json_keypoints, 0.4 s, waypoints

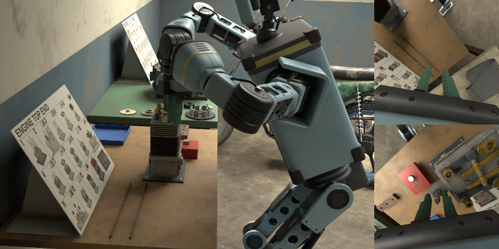R 441 -88 221, 0 0 -100, 40 92 0, 24. L 390 332 315, 0 0 -100, -55 83 1, 25. Base. Camera 292 1693 760, 4 -95 -32, -100 -6 3
{"right": {"points": [440.7, -87.8, 341.3, 431.8, -108.0, 221.3, 449.3, -67.4, 221.3]}, "left": {"points": [390.6, 331.1, 434.7, 377.8, 350.5, 314.9, 402.9, 312.9, 314.6]}, "base": [0.0, 0.0, 0.000]}

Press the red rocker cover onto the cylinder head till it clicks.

{"right": {"points": [426.0, -107.2, 398.7, 413.5, -135.5, 278.7, 438.0, -78.4, 278.8]}, "left": {"points": [390.3, 331.5, 435.4, 377.6, 350.9, 315.5, 402.7, 313.3, 315.3]}, "base": [-0.3, 0.0, 0.000]}
